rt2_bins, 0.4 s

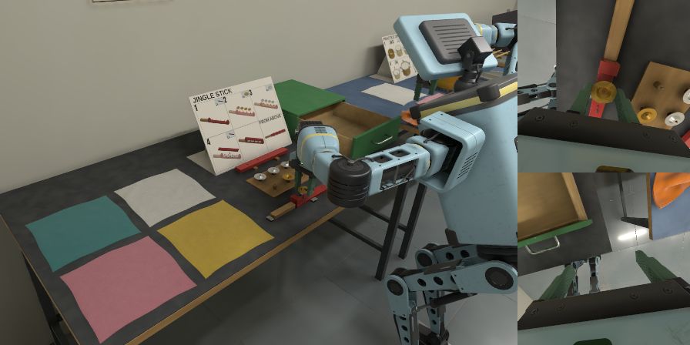R 394 -285 230, 0 0 -100, 0 -100 0, 110. L 383 429 50, 0 0 -100, 100 6 0, 42. Base. Camera -328 1261 749, 64 -57 -51, -65 -76 3

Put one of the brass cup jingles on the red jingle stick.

0 128 128 128 128 128 128 0 128 128 123 128 128 128 168 128 128 128
